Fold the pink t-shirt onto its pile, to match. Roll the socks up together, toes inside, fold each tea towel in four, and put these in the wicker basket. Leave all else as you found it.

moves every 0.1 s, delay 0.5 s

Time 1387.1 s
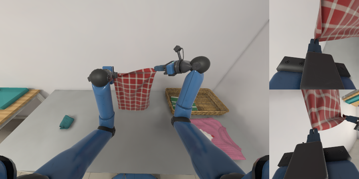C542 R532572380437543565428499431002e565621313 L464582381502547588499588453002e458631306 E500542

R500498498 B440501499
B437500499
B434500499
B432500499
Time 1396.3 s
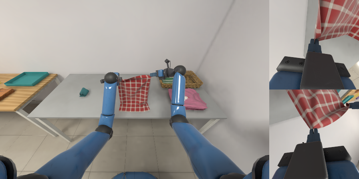C542 R533605414436550558424464446002e562623315 L464615410500561579500579439002e454633306 E500542

hold
hold
hold
hold
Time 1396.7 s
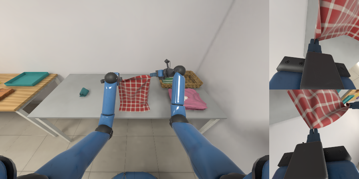C542 R533605414436550559423464446002e562623315 L464615411500561579500579439002e454633306 E500542

hold
hold
hold
hold
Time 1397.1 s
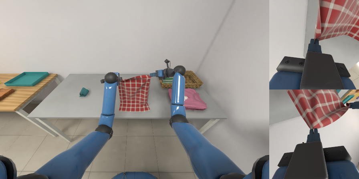C542 R533605414436550559423464446002e562623315 L464615411500561579500579439002e455633306 E500542

hold
B501500500
B504500500
R500500500 B510500500
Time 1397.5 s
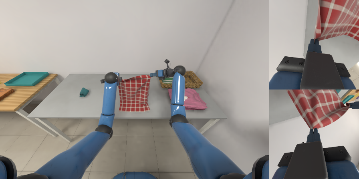C542 R533605414436550559423464446002e562623315 L464615411500561579500579439002e455633306 E500542

B517500500
R500502503499500500500 B522500500
B525500500
B526500500
B525500500
B522500500
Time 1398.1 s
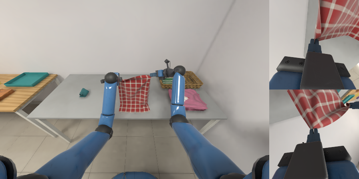C542 R533605414436549559423465446002e562623317 L464614411500561579500579439002e455633308 E500542

B517500500
B511500500
hold
hold
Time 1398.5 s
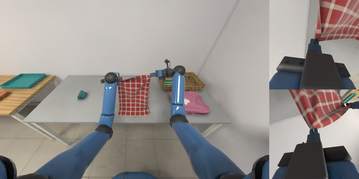C542 R533606414436550558424464447002e562622315 L464615410500562579500579438002e454633306 E500542

hold
hold
hold
hold
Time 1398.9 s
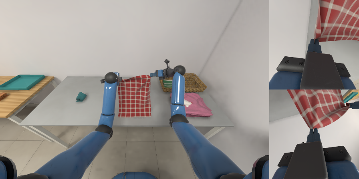C542 R533606414436550558424464447002e562622314 L464615410500562579500579438002e454633305 E500542

hold
hold
hold
hold
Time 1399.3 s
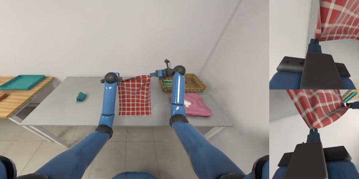C542 R533605414436550558424464446002e562622316 L464615411500561579500579439002e455633307 E500542

hold
R500500500 L500500500
hold
hold
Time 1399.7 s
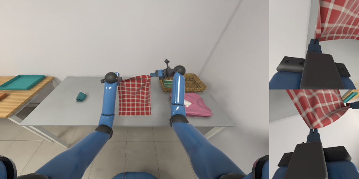C542 R533605414436550558424464447002e562622315 L464615411500561579500579439002e454633306 E500542

hold
hold
hold
hold
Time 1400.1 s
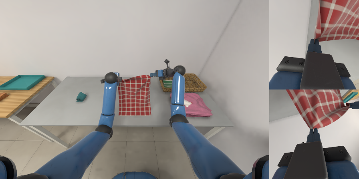C542 R533605414436550558424464447002e562622315 L464615411500561579500579439002e455633306 E500542

hold
hold
hold
hold
hold
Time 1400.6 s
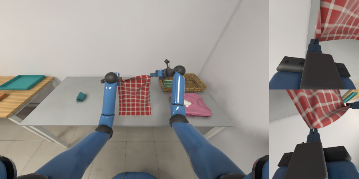C542 R533605414436550558424464447002e562622315 L464615411500561579500579439002e455633306 E500542

hold
hold
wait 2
R500502502 L500502502
R500504504 L500505504
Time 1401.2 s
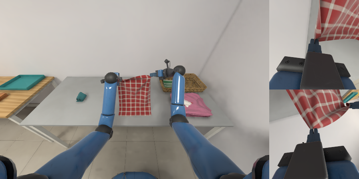C542 R533605414436550558424464447002e562622315 L464615411500561579500579439002e455633306 E500542

R500508508501500499500 L499508508
R501511511501500498500 L499511511
R501514513501500498500 L499514513499500500500
R500516514501500498500 L499516514
R500517515501500498500 L499517515
R501517515501500498500 L499517515
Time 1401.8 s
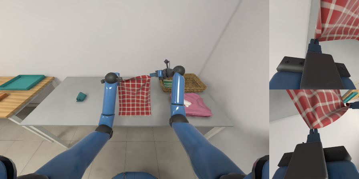C542 R533607415436550558423464446002e562622316 L464616412500561579500579439002e454633306 E500542

R501517515501500498500 L499517515
R501517515502500498500 L499517515499500500500
R502517514502500498500 L499518515
R502518514502500498500 L499517516
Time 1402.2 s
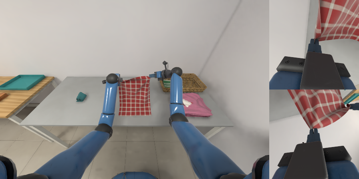C542 R533614422437551559423468446002e561620317 L464624419500562578500578438002e454632307 E500542

R501517515502500497500 L499517516
R501516516502499497500 L499517516
R501516515502499497500 L499517516499499500500
R501516515503500497500 L499517516
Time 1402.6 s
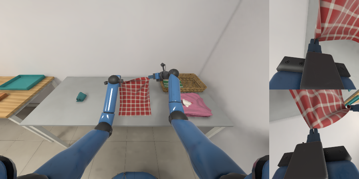C542 R533622429438552559422471444002e561618319 L464632426501563578500578437002e454630309 E500542

R501518514503500496500 L499518515
R500518511503498495500 L499518512
R500517505504496494500 L498517505498500501500
R500515497505494493500 L498514499497500501500
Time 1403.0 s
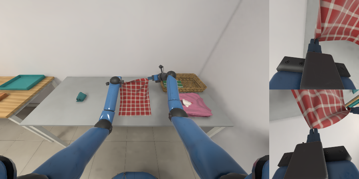C542 R533629435439552560422475443002e561612322 L464639432501563577500577437002e454627312 E500542

R500512489506493491500 L499511492497500500500
R500511483507493491500 L499510487496500500500
R500510479507492491500 L499509484496500500500
R501509477506492491500 L499509483496499500500
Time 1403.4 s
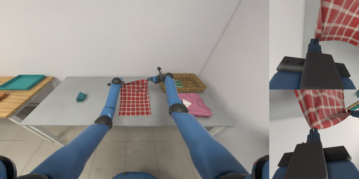C542 R533637440441553560422482440002e560606325 L464647438500564577500577436002e454623315 E500542

R501510477506492491500 L499510483496499500500
R500511478506491491500 L499510484496500501500
R501512479506490491500 L499511484496500501500
R501513479506490491500 L499512483496500500500
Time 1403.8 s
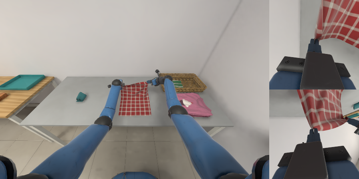C542 R532643434441555559429499429002e560616320 L464652434501569573500573431002e453626313 E500542

R501514478506491491500 L499512483496500500500
R501514478506491491500 L498512483496499501500
R501514479506491491500 L498512484496499501500
R501514480505491492500 L498513484496500500500
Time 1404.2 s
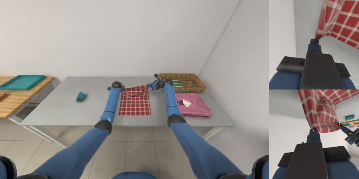C542 R532647426441557557438513422002e559626313 L464656428500572569500569428002e453631309 E500542

R501515480505491492500 L499512484496500500500
R502516480506490491500 L498513484495500500500
R502517480506490491500 L498513484495499501500
R501516481506490491500 L498514485496499501500
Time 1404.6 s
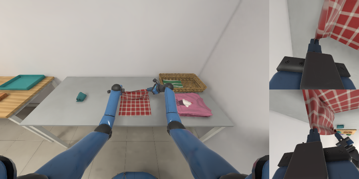C542 R532654417441560554452527417002e559633306 L464662421500576565500565424002e453635304 E500542

R501517482506490491500 L499514486496500500500
R502517483506490492500 L499514486495500500500
R502518483506490492500 L498515486495500501500
R502519483506490492500 L498515487495500501500
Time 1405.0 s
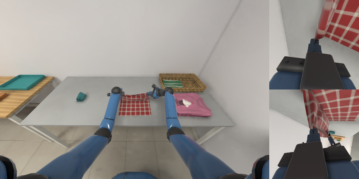C542 R531662408441563550471541414002e558639300 L464668413500580559500559420002e453638301 E500542

R502519484506490492500 L498515487495499500500
R502519485506491492500 L498516488495499500500
R502518486506492492500 L498514489495500501500
R502515489505493494500 L498511491496500501500
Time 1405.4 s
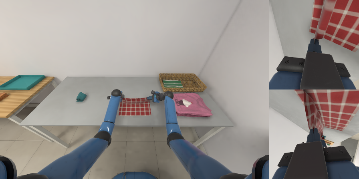C542 R531668401441565547487550414002e558643294 L464674408501584555500555416002e452641298 E500542

R502511492503495495500 L499508494
R502507495502497497500 L499506496498499500500
R502503497501498498500
hold
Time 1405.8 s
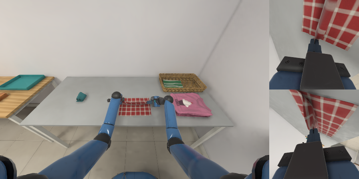C542 R531677395442568545505558419002e557646289 L464681403501587549500549413002e452642296 E500542

L498500500500500501500
hold
hold
R502501498500500499500 L498500498
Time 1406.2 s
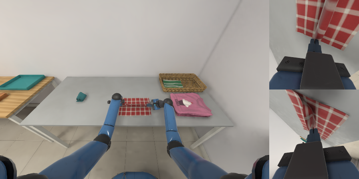C542 R531681392442569544515561422002e557647287 L464684400501589545500545411002e452642295 E500542

R502503496501499498500 L498501497499500500500
R502505493501498497500 L498504495498500501500
R502507492502496496500 L498506493498499501500
R502509490503495496500 L498508491497499501500
R502511489503495495500 L497509491497500501500
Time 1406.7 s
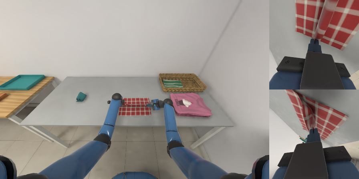C542 R531681392442569543516561423002e557648287 L464684400500589545500545411002e452643295 E500542

R502512489503495494500 L497510491497500501500
R502512490504494494500 L498510491496500500500
R502513490503494495500 L498510491496500500500
R502513490502495495500 L498511492497499501500
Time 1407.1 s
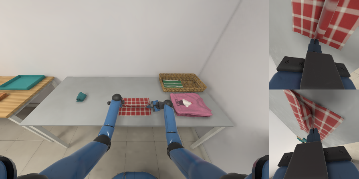C542 R531685388443571542524563426002e557649284 L464687397500591542500542409002e452643294 E500542

R502512491502496496500 L498510493497499501500
R502510493502496496500 L498508494
R502508495501497497500 L498506496498500500500
R501505497 L498504497
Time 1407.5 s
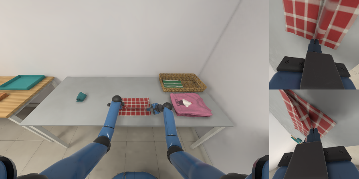C542 R531691384444573540535564432002e556651281 L464692393500593537499537407002e452644293 E500542

R502502498500500498500
R502500499
L499500500
hold
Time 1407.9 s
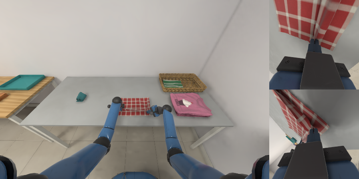C542 R531695381445574539541564436002e556651279 L464695391500594535499535406002e452645292 E500542

hold
R502499499500500500522 L498499499500500501540
R503498499 L498499498500500501540
R504498498 L499499496500500501540
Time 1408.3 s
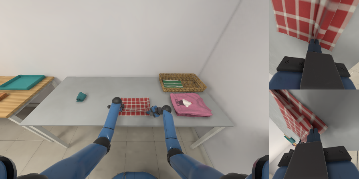C542 R531695381446575539542564436002e556652279 L464696391500594534499534406002e452645292 E500542

R503497497 L500499495500500500540
R503498497 L500499495500500500528
R503498498 L500500495
R503498498 L500500495
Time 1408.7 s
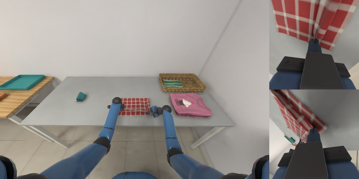C542 R531695381445574538542564436006e556652279 L463696391500594534499534406008e452645292 E500542

R503499498 L500500496
R503499498 L500500497
R502499498 L501500497
hold
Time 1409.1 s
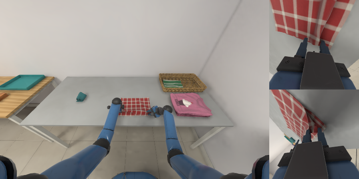C542 R533694380446575539542564436024e556652278 L463695389500594534499534406050e451646290 E500542

hold
R500499500
hold
hold
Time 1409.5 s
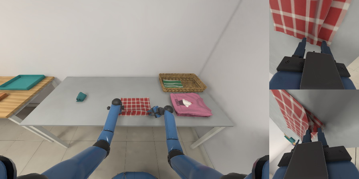C542 R534694379446575539542564436024e556652277 L463696387500594534499534406050e451647288 E500542

hold
R501500499
R501500497
R502501496
R504501495
R505500494
R505500493
R506500493
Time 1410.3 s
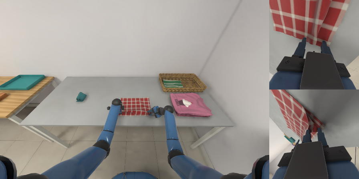C542 R534694379446575539542564436024e556652277 L463696387500594534499534406050e451647288 E500542

R506500493
R506500493
R507501493
R506500494
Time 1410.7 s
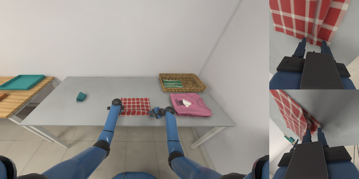C542 R536694376446575539542564436024e557653274 L463696387500594534499534406050e451647288 E500542

R505500496
R504500497
R502500498
R501500499
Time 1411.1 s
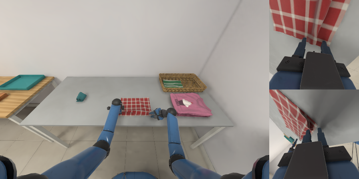C542 R539694373446575539542564436024e557654272 L463696387500594534499534406050e451647288 E500542

hold
hold
hold
hold
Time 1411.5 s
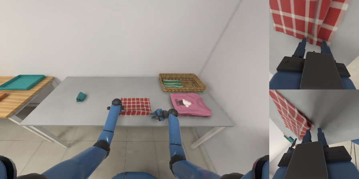C542 R541695372446575539542564436024e558655270 L463696387500594534499534406050e451647288 E500542

R501499499
hold
R502499498
R504499497
R504499497
R504499497
R503500498
